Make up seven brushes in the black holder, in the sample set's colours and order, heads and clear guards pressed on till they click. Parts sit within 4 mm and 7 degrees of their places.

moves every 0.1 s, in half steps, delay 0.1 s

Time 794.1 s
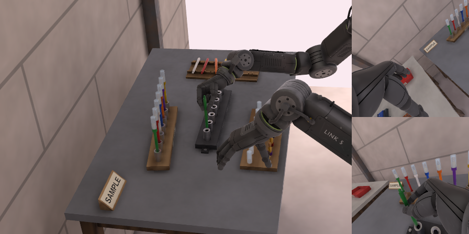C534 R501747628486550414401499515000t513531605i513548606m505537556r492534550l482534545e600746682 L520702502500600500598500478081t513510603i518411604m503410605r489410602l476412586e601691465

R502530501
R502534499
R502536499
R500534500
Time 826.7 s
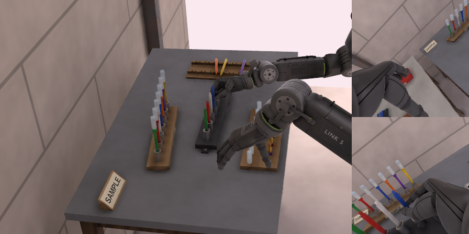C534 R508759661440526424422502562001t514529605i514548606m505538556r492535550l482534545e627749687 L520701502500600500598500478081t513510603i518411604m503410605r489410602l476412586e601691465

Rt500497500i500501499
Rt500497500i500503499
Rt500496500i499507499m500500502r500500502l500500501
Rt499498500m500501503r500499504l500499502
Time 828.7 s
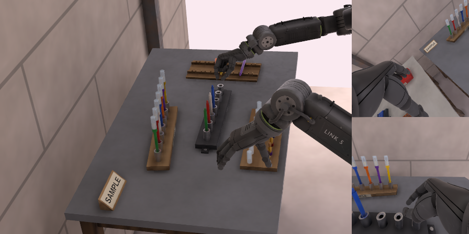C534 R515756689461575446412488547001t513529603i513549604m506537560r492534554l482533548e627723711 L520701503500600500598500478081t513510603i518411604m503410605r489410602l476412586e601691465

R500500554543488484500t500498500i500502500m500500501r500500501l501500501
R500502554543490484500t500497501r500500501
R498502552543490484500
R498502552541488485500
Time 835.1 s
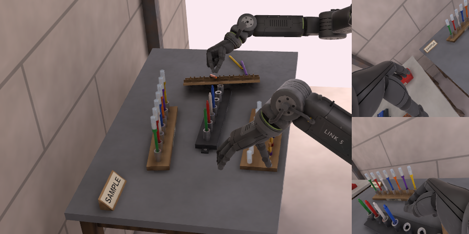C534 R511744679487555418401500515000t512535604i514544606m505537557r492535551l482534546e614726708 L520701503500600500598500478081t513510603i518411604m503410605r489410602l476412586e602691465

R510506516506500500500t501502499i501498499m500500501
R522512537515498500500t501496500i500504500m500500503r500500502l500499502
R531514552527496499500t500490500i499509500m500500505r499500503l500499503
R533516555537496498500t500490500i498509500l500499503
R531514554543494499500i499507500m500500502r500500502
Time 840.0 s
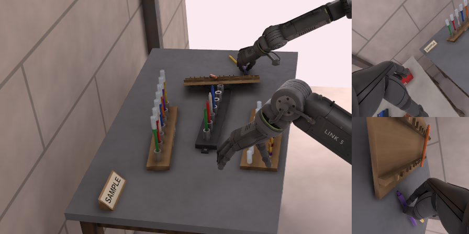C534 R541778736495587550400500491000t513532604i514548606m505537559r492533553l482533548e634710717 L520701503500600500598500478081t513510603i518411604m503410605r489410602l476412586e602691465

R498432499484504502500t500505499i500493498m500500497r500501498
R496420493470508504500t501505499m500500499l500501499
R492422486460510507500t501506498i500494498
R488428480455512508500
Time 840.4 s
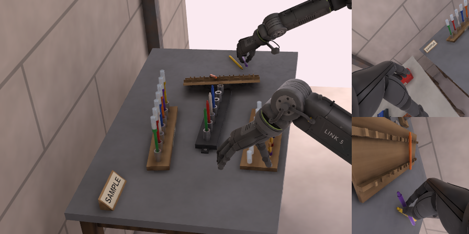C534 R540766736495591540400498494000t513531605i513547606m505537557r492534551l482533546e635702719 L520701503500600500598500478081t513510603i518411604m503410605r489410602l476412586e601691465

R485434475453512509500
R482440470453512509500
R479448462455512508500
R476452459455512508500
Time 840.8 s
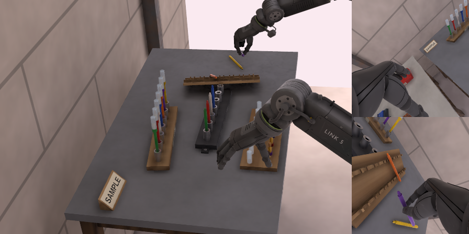C534 R538755730493599514400492503000t513531604i513547606m505537557r492534551l482534546e636695720 L520701503500600500598500478081t513510603i518411604m503410605r489410602l476412586e602691465

R475458455455510508500
R475462453453510509500
R474466451453510509500
R474472449452512507500
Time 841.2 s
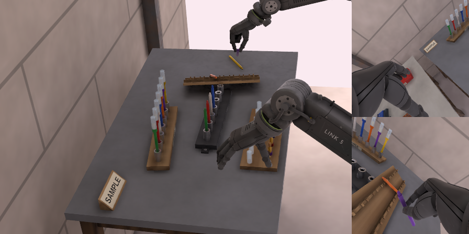C534 R533748721488599488401489512000t513531604i513547606m505537557r492534551l482534546e635695720 L520701503500600500598500478081t513510603i518411604m503410605r489410602l476412586e602691465

R473474447455512508500
R471478446455512508500
R471482446455512508500
R470484444453512509500
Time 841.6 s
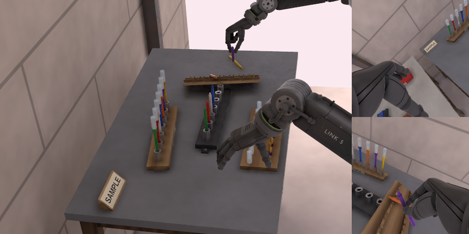C534 R528743711482591462403490522000t513531604i513547606m505537557r492534551l482534546e633699720 L520701503500600500598500478081t513510603i518411604m503410605r489410602l476412586e602691465

R472488443453512509500
R472492441453512509500
R472496441455512508500e485534492
R469500440455512508500e485536490
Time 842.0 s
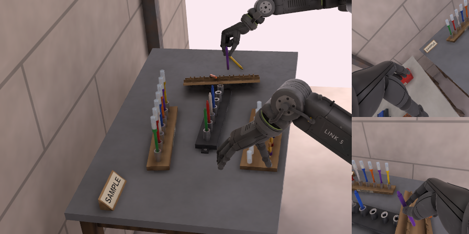C534 R522740701474576440405493531000t513531604i513547606m505537557r492534551l482534546e631705718 L520701503500600500598500478081t513510603i518411604m503410605r489410602l476412586e602691465

R469504438455510508500
R469510438455510508500
R471524439464508505500
R475532445476506504500
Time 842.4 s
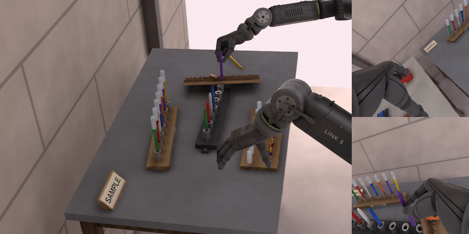C534 R516741690467556424408498539000t513531604i513547606m505537557r492534551l482534546e627712716 L520701503500600500598500478081t513510603i518411604m503410605r489410602l476412586e601691465

R483528461
hold
hold
hold
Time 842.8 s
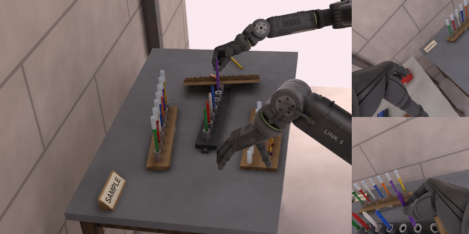C534 R513744683465550421409500540000t513531604i513547606m505537557r492534551l482534546e625719713 L520701503500600500598500478081t513510603i518411604m503410605r489410602l476412586e601691465

hold
R499512504502500499500
R500524506503500497500
R500530506
R501530504
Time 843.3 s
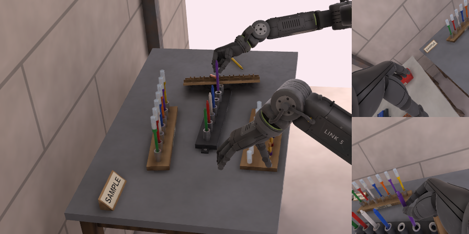C534 R513747684465551421408500540000t513531604i513547606m505537557r492534551l482534546e624719713 L520701503500600500598500478081t513510603i518411604m503410605r489410602l476412586e602691465

R501532502
R500534500
R500534500
R502532499
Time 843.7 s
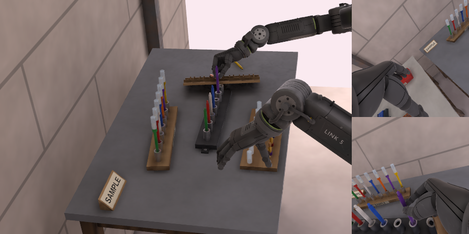C534 R513752684466552422408500540000t513531604i513547606m505537557r492534551l482534546e624722711 L520701503500600500598500478081t513510603i518411604m503410605r489410602l476412586e602691465

R502528499
R502524499
hold
hold
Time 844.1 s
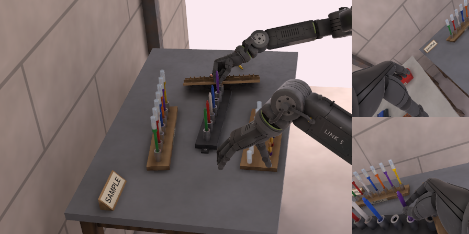C534 R513757684466552422408500540000t513531604i513547606m505537557r492534551l482534546e624725710 L520701503500600500598500478081t513510603i518411604m503410605r489410602l476412586e601691465

hold
Rt501505499i501496499
Rt500502500i500499500
Rt500499500i500501500
Rt500497500i500503500
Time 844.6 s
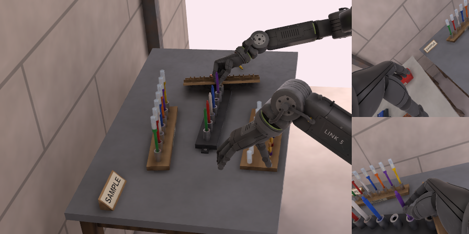C534 R513757684466552422409500540000t513533604i514546606m505537557r492534551l482534546e624726709 L520701503500600500598500478081t513510603i518411604m503410605r489410602l476412586e601691465

Rt500496500i500503500
Rt500496500i499504500
Rt500494500i499507500m500500501r500500501l500500501
Rm500500502r500500502
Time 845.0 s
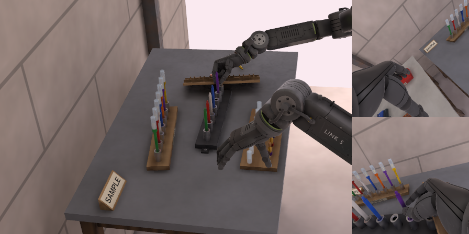C534 R513757684466552422409500540001t513529604i514549606m505537557r492534551l482534546e624726709 L520701503500600500598500478081t513510603i518411604m503410605r489410602l476412586e601691465

Rl500500501
Rm500500502r500500502l500500501
R503500503m500500502l500500501
R511488524502500499500m500500502r500500502l500500501
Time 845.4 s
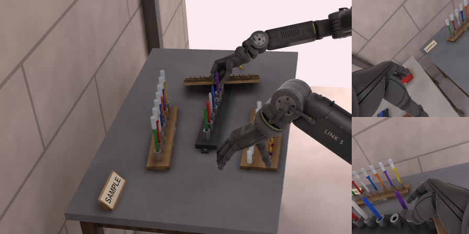C534 R513757684466552422409500540008t513525604i513554605m505537560r492534553l482534547e624726709 L520701503500600500598500478081t513510603i518411604m503410605r489410602l476412586e601691465

R520476544506498500500m500500502l500500501
R526472559516494500500l500500501
R527478563529488500500r500500501l501499502
R522486560537486498500m500500501
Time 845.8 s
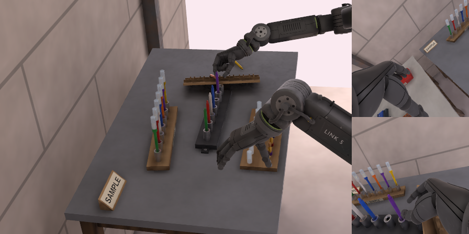C534 R516754692467556424408498539009t513524604i513555606m505537562r492534555l482534548e626723711 L520701503500600500598500478081t513510603i518411604m503410605r489410602l476412586e601691465

R519492555541484499500
R518496551543484499500
R517500549543484499500
R517502549543484499500
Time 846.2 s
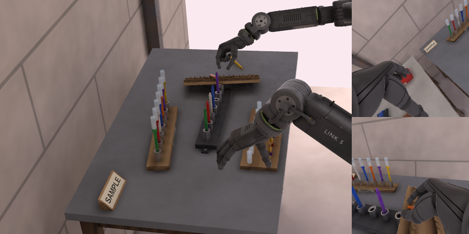C534 R520753702474574438405490528009t513524604i513555606m505537562r492534555l482533550e627717714 L520701503500600500598500478081t513510603i518411604m503410605r489410602l476412586e602691465

R517504549543484497500
R517506549541484497500
R517506549541484499500
R517508549543484499500
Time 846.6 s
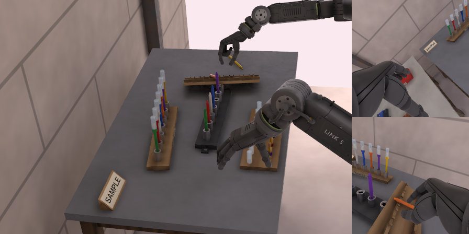C534 R523754711480587456402486516009t513524604i513555606m505537562r492534555l482533550e627713716 L520701503500600500598500478081t513510603i518411604m503410605r489410602l476412586e602691465

R517508547543484499500
R517510547543484499500
R517510547543484499500
R519512547543484497500
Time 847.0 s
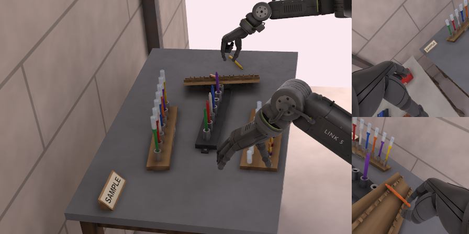C534 R526755720484596478401484502009t513524604i513555606m505537562r492534555l482533550e628711717 L520701503500600500598500478081t513510603i518411604m503410605r489410602l476412586e602691465

R519514547541484497500
R517514547541484499500
R517516547543484499500
R516516545543484499500
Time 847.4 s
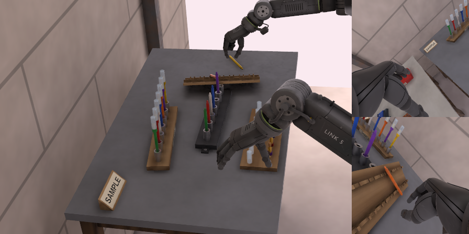C534 R529758729486599501402486489009t513524604i513555606m505537562r492534555l482533550e629708717 L520701503500600500598500478081t513510603i518411604m503410605r489410602l476412586e601691465

R518518545543484499500
R518520545541484497500
R518522545541484497500
R516524545543484499500
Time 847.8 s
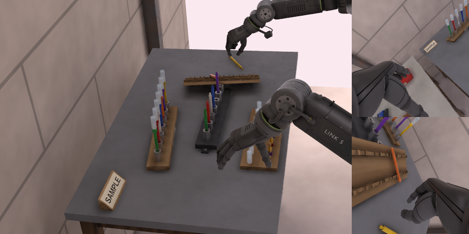C534 R532761738486596525403492476009t513524604i513555606m505537562r492534555l482533550e630707718 L520701503500600500598500478081t513510603i518411604m503410605r489410602l476412586e601691465

R517528547541484499500
R517536549533488499500
R517540547522492498500
R513532532
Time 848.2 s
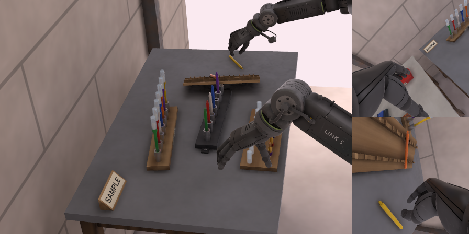C534 R534766747483588544406499467009t513524604i513555606m505537562r492534555l482533550e631707718 L520701503500600500598500478081t513510603i518411604m503410605r489410602l476412586e601691465

hold
R503506505502500501500
Re499494502
hold
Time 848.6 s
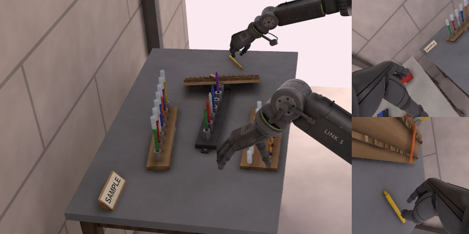C534 R535769750483587547406500466009t513524604i513555606m505537562r492534555l482533550e631708717 L520701503500600500598500478081t513510603i518411604m503410605r489410602l476412586e602691465

hold
hold
hold
R499524498500498500500
R499546498
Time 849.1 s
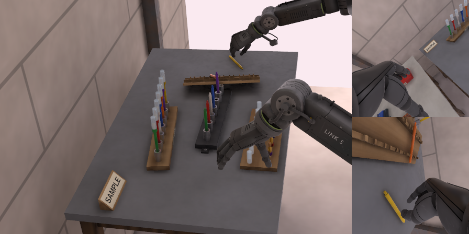C534 R535769750483587547406500466009t513524604i513555606m505537562r492534555l482533550e631707718 L520701503500600500598500478081t513510603i518411604m503410605r489410602l476412586e601691465

R499556498500498500500
R499550498
R502532499
hold
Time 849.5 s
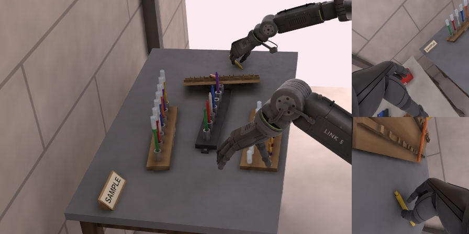C534 R535777750482587547406500465009t513524604i513555606m505537562r492534555l482533550e629712716 L520701503500600500598500478081t513510603i518411604m503410605r489410602l476412586e601691465

hold
Rt500502500i500496500
Rt500504500i501494500
Ri501494500
Rt500504500i501492499
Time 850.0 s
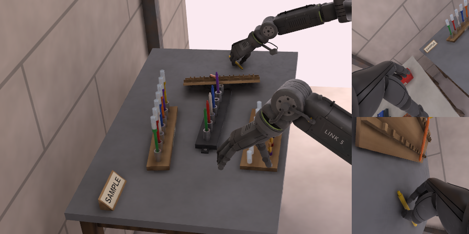C534 R535778750482586547406500465007t513526604i512554606m505537562r492534555l482533550e629713716 L520701502500600500598500478081t513510603i518411604m503410605r489410602l476412586e602691465

Rt500504500i501491499
Ri501491499
Rt500504500i501492499
Rt500502500i501494499
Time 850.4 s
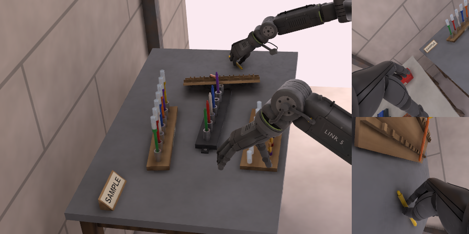C534 R535778750482586547406499465000t513530604i513549607m505537562r492534555l482533550e629713716 L520701502500600500598500478081t513510603i518411604m503410605r489410602l476412586e602691465

Rt500504498i501492497m500500499
Rt501505498i502490497m500500497r500500497l500500498
R502500501t501507498i502489497
R502482501498500499500m500500497
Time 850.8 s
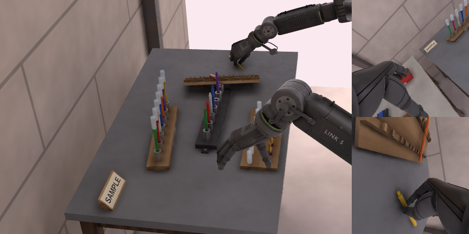C534 R535778750482586547406499465000t513531604i513548606m505537561r492534555l482533549e629713716 L520701502500600500598500478081t513510603i518411604m503410605r489410602l476412586e602691465

R502458501496500499500m500500497r500500498l500500498
R498434494483504498500t501506499i501493498r500500498
R494424485470508496500t501506498m500500498l500501498
R490428478460510496500
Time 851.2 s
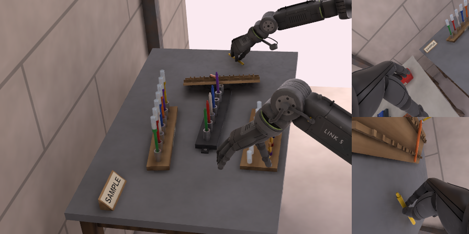C534 R535772750483588544406499465000t513530605i514545606m505537558r492534552l482533547e630710717 L520701503500600500598500478081t513510603i518411604m503410605r489410602l476412586e601691465

R488438472455512495500t501507498
R487446466453512496500i501495498
R486452462453512496500
R483456459453510496500
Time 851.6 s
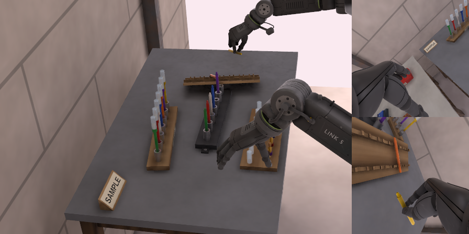C534 R533761745487597522404494473000t513530605i514545606m505537557r492534551l482534546e628707718 L520701503500600500598500478081t513510603i518411604m503410605r489410602l476412586e601691465

R482460455453510496500t500507499i500496499m500500501
R481464453453510494500t500506499l500500501
R483466453453512494500i500497499
R483470451453512496500t500507498i501495498
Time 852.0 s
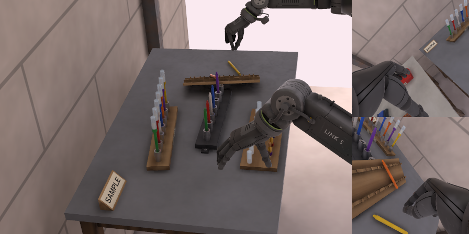C534 R530753736491599495402490482000t513533605i514542605m505537557r492534551l482534546e625708718 L520701503500600500598500478081t513510603i518411604m503410605r489410602l476412586e601691465

R482472449453512496500i501494498
R480474449453512496500t501507498m500500499r499501499l500500499
R480476447453512496500t501505498i501495498
R480478447455512495500
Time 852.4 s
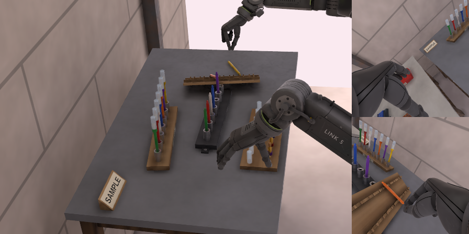C534 R527748727492594468401489492000t512534605i514542605m505537557r492534551l482534546e621710717 L520701503500600500598500478081t513510603i518411604m503410605r489410602l476412586e601691465

R481482445455512495500r500500501
R481482445453512496500t500504499i500499500m500500502l501500501e488512495
R481484445453512496500m500500503r500499503l501499502
R481488445453512496500
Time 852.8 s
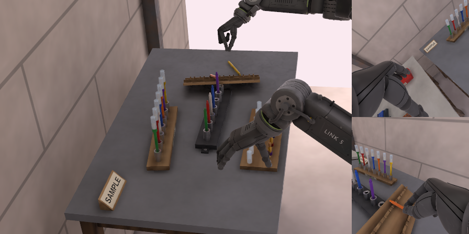C534 R523744716492583444400491502000t512532605i515541605m505537557r491535551l482534546e619712716 L520701503500600500598500478081t513510603i518411604m503410605r489410602l476412586e601691465

R481490443453510496500t501506498i501497499r500500501l500500501
R480494441453510496500m500500499r500500499
R480496439455512495500l500501499
R479506437464510497500r500500499
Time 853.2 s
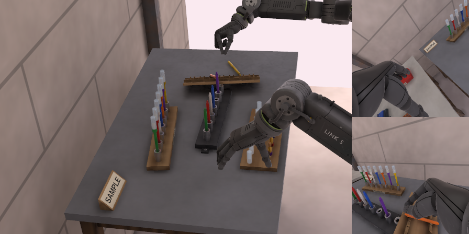C534 R519741706489564424401496510000t512534604i515543605m505537559r491534552l482533548e617716714 L520701503500600500598500478081t513510603i518411604m503410605r489410602l476412586e601691465

R481514439477506498500m500500499
R486512456487504499500
R494508477
Rr500500499
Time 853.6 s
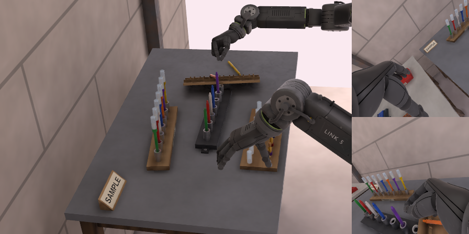C534 R516742696487551415401500515000t512534604i515543606m505537558r491534552l482534547e617721711 L520701503500600500598500478081t513510603i518411604m503410605r489410602l476412586e601691465

hold
hold
R510508520508496500500t500503498
R516516537519494501500t500500499i500500499m500500501r500500501
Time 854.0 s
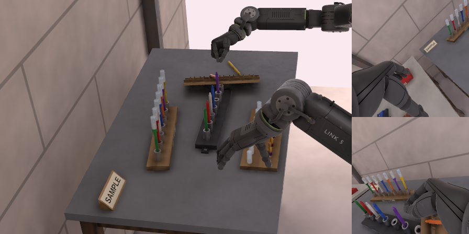C534 R516743695486550415401500516000t512534604i515543606m505537558r492534551l482534547e617721711 L520701503500600500598500478081t513510603i518411604m503410605r489410602l476412586e601691465

R519518547530492502500t500493500i499508501m500500503r500500502l500500501
R518518543538492504500t500489500i499513500m500500504
R517516539542490503500i498512500m500500504r500500502l500500501
R516514535544490503500i499507500r500500502l500500501
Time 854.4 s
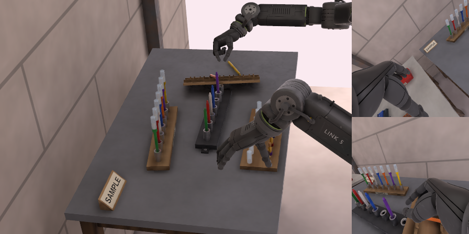C534 R518746702489564424401496511005t512527604i514551606m505537561r492534553l482534547e617719712 L520701503500600500598500478081t513510603i518411604m503410605r489410602l476412586e601691465

R516514535544490503500t500498500i499502500l500500501
R516514535545490505500r500500502l500500501
R515516533545490505500e514474513
R517516533544490503500t500501501
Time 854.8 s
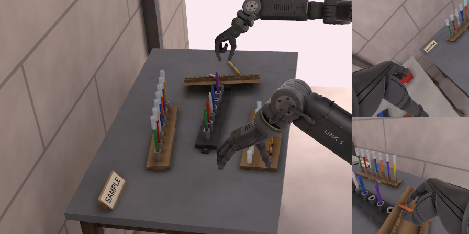C534 R521749709491582443400492503010t512523604i513555606m505537563r492534555l481534549e619715714 L520701503500600500598500478081t513510603i518411604m503410605r489410602l476412586e601691465

R515516531544490503500l501500501
R515516531542490503500
R515516531542490503500
R517518531544488503500l500499500
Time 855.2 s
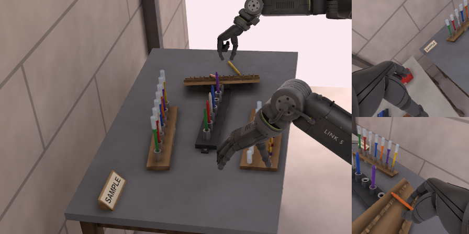C534 R523752716493594466401490495010t512524605i513555606m505537563r492534555l482534549e621711716 L520701503500600500598500478081t513510603i518411604m503410605r489410602l476412586e601691465

R517520531545488505500
R517520531545490505500l500499501
R517520531544490503500
R517520531542490503500
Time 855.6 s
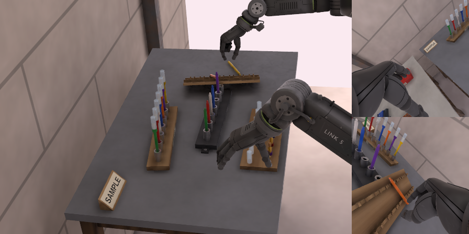C534 R526755722492599492401491486010t512524605i513555606m505537563r492534555l482533550e624709717 L520701503500600500598500478081t513510603i518411604m503410605r489410602l476412586e601691465

R515522531542490503500
R515522531543490505500
R514524529545490505500
R517526531544490503500
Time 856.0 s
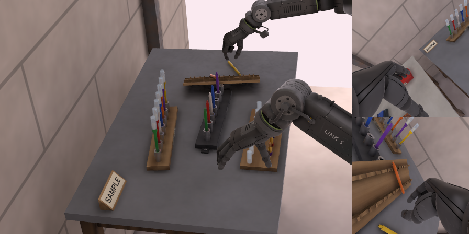C534 R528759728489598517403493478010t512524605i513555606m505537563r492534555l482533550e627706718 L520701503500600500598500478081t513510603i518411604m503410605r489410602l476412586e601691465

R517526531544490503500
R517532533542490503500
R518540535534492503500
R518546535523494502500
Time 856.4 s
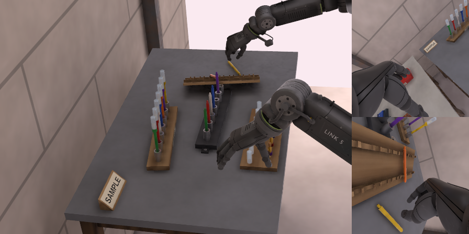C534 R531764735486590540404498471010t512524605i513555606m505537563r492534555l482533550e630705718 L520701503500600500598500478081t513510603i518411604m503410605r489410602l476412586e601691465

R513536525513496501500
hold
hold
hold
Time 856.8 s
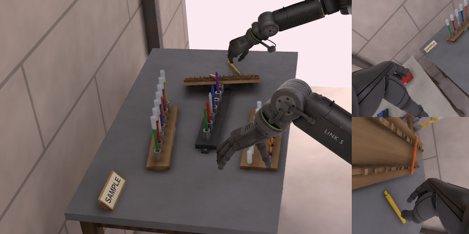C534 R533769739484587547405500468010t512524605i513555606m505537563r492534555l482533550e631707718 L520701503500600500598500478081t513510603i518411604m503410605r489410602l476412586e601691465

hold
R499516502
R497532505
R497544503
R499544502
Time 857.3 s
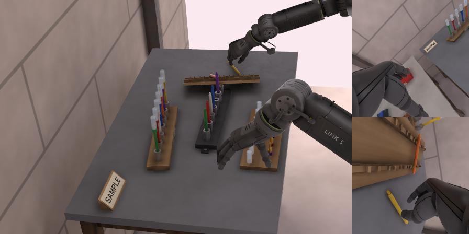C534 R532772739484587547405500468010t512524605i513555606m505537563r492534555l482533550e630708717 L520701503500600500598500478081t513510603i518411604m503410605r489410602l476412586e601691465

R500538500
R500528500
R502518499
hold
